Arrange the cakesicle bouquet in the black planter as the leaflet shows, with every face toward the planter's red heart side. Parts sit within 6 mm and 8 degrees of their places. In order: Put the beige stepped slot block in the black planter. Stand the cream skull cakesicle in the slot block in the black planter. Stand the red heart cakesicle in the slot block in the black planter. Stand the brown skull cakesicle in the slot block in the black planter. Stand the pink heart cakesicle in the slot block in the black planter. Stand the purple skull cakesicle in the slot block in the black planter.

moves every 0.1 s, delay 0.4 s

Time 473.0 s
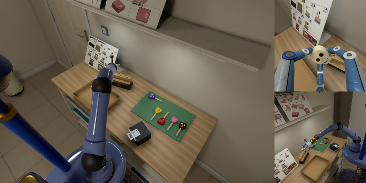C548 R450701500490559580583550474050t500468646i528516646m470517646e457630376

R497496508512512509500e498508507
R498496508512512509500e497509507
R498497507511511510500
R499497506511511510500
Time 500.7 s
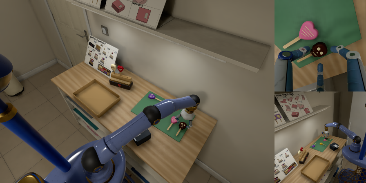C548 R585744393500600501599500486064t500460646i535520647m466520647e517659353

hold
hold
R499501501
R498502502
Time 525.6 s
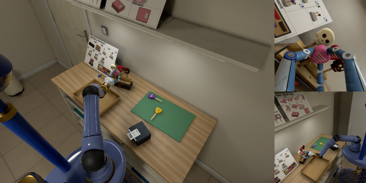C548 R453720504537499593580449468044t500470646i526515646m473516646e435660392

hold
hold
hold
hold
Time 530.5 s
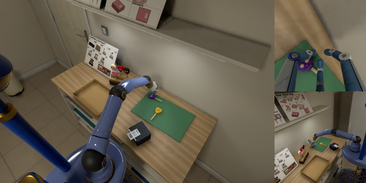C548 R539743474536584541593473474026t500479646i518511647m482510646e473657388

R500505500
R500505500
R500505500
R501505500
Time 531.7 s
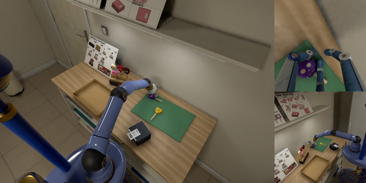C548 R539750474536584541593473474026t500479646i518511647m482510646e474662389

Rt500499501
hold
hold
hold
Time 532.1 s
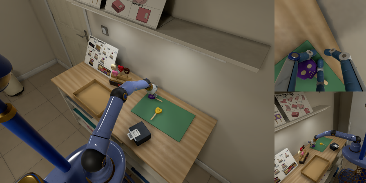C548 R539750474536584541593473474026t500479646i518511647m482511646e474662389

R500499500
R500497499
R498497496
R494499493
R490500489
R488500487
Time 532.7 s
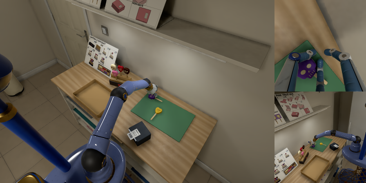C548 R539750474536584541593473474026t500479647i518511647m482511646e474661389

R487500484
R486500483
R486500484
R487500485
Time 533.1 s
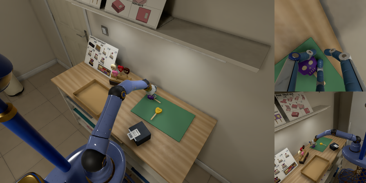C548 R535749470536584541593473474026t500479647i518511647m482511646e471655388

R490500488
R493499492
R498495498
R502490502
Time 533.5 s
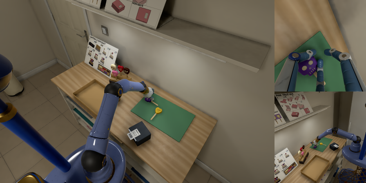C548 R529749463536584541593473474026t500479647i518511647m482511646e468647385

R502484502
R501481500
R500486500
hold
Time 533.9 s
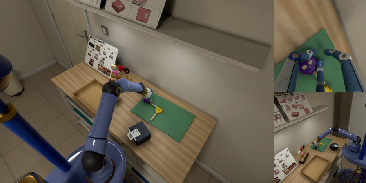C548 R528747462536584541593473474026t500479647i518511647m482511646e466645384

hold
hold
R499496498499498500500
R498493496497495500500
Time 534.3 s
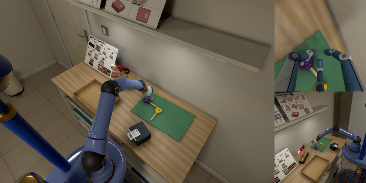C548 R528742462536584541593473474026t500479647i518511647m482511646e465642383

R498494496495491500500
R499497498493488500500
R500498500491486500500
R501498500491485500500
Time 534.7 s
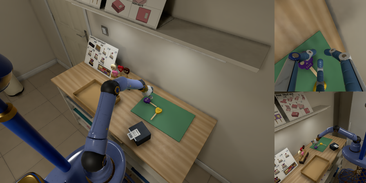C548 R528740461535585540593472478026t500479647i518511647m482511646e466641382

R501499500491485500500
R500500500491484500500t500498500i502501500m498501500
R500500500492484500500t500492500i507504500m493504500
R500500500492484501500t500487500i512507500m488507500
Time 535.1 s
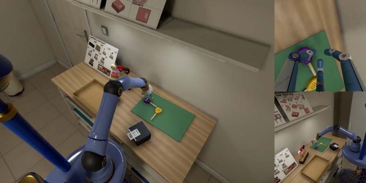C548 R527740461527589536596471500026t500479647i518511647m482511646e471641380

R499500500492484501500t500484500i515508500m486508501
R499500499493484501500i511506500
R499499499493484501500m494504500
R498499498493484501500
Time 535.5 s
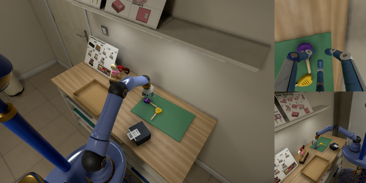C548 R527740460519594529592473527040t500471647i524514647m476514646e476644380

R498500498493484501500
R497499497493484501500
R496500497494483501500
R496500497494483501500
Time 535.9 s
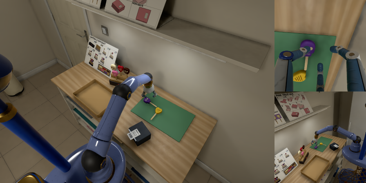C548 R526740460512597523583478551063t500460647i534520647m466520647e481648380

R496500496494483501500
R496501496494483501500
R497501496494484501500
R497501496495484501500
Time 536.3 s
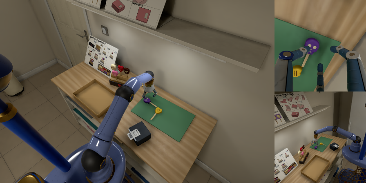C548 R524740458505599515567485572064t500460647i535520647m466520647e484652381

R496502495495483500500
R496503495495483500500
R496505497496485500500
R497506498497488500500
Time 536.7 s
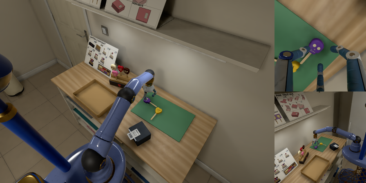C548 R523740456501600507547493588064t500460647i535520647m466520647e485656382

R498508498497492500500
R499509499
R500506500500499500500
R500502499
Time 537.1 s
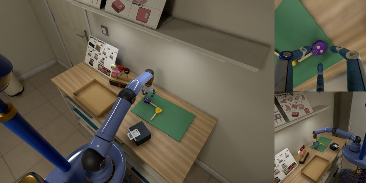C548 R521742455500600501526499597064t500460647i535520647m466520647e485659383

hold
hold
hold
R500501500
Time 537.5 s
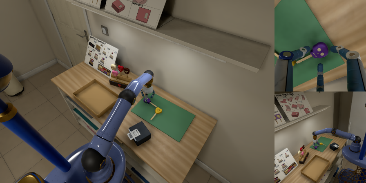C548 R521745454500600500522500597064t500460647i535520647m466520647e486661384

R500503500
R500504500
R500505500
R500505500
R500505500
R500504500
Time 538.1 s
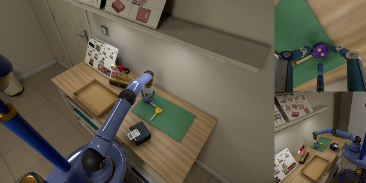C548 R521746454500600500523500597064t500460647i535520647m466520647e486661384

R501504500
R501505500
R500505500
R499505500
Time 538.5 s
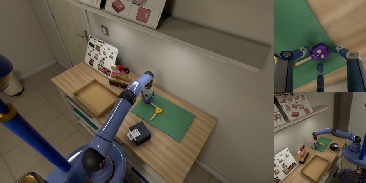C548 R521748454500600500523500597064t500460647i535520647m466520647e486662384

R500505500
R500505500
R500504500
R500500500
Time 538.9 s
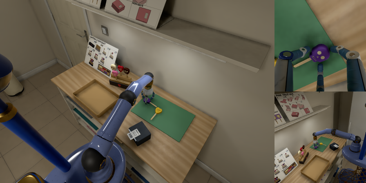C548 R521750454500600500523500597064t500460647i535520647m466520647e486664384

hold
hold
hold
Rt500500499
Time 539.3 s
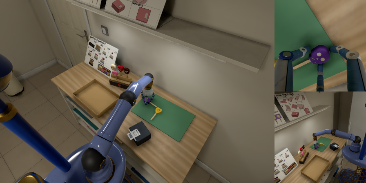C548 R521752454500600500523500597064t500460647i535520647m466520647e486665385

Rm499500500
Rt500501500i499499500m500499500
Rt500507500i495497500m504497500
Rt500510500m508495500
Rt500505500i495498500m504498500
Rt500504500i495497500m504498500
Ri496498499m504498499
Rt500507498i491495497m509495497
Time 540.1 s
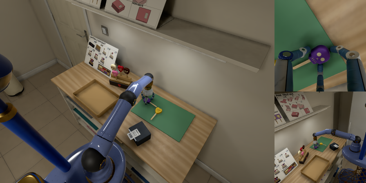C548 R521752454500600500523500597058t500464646i532518647m467519647e486665385

R500500499t500511497i486492495m514492495
Rt500511496i486492495m515491495
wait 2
R498489500
R495478499502501500500
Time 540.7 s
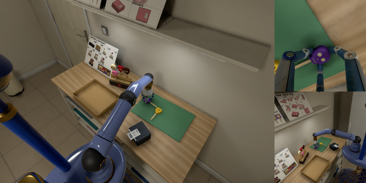C548 R521752454500600500523500597050t500469646i529517647m470517646e486664384

R488471496505504499500
R482467495509507498500
R474464495512509498500
R469463495514509498500
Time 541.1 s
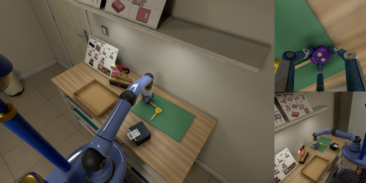C548 R520749454500600501523499597050t500469646i529517647m471517646e485660383

R467464498515509499500
R467467502515509500500
R469472507515508501500
R471477510514507501500
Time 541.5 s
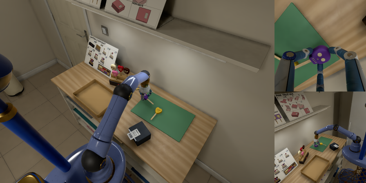C548 R512734453504599516533484593050t500469646i529517647m471517646e477635374

R474482512513506501500
R476485514513506501500
R479488516513506502500
R481491517513505502500
